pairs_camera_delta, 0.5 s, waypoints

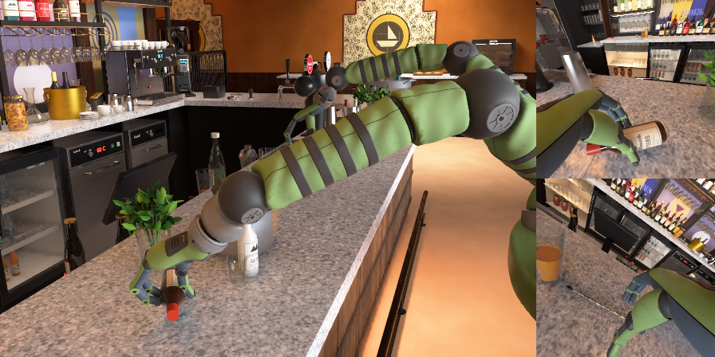R 131 -106 1708, 6 96 26, -93 -4 35, 80, tips 15 -7 144, 23 88 144, 6 88 143. L -160 197 869, -8 75 65, 97 -9 22, 41, tips 15 -15 147, 23 -70 144, 6 -71 144. Camera 488, -3 -96 -27

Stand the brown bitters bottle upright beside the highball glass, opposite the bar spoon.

R: position x=+1 y=+0 z=+0 grip=+1 thumb thumb_x=+0 thumb_y=+1 thumb_z=+0 index index_x=+0 index_y=+0 index_z=+0 middle middle_x=+0 middle_y=+0 middle_z=+0 | L: position x=+51 y=-24 z=+8 rotation rx=-7.3 ry=+6.4 rz=+9.7 grip=-15 thumb thumb_x=+3 thumb_y=-23 thumb_z=+0 index index_x=-2 index_y=+19 index_z=-6 middle middle_x=+0 middle_y=+11 middle_z=-4
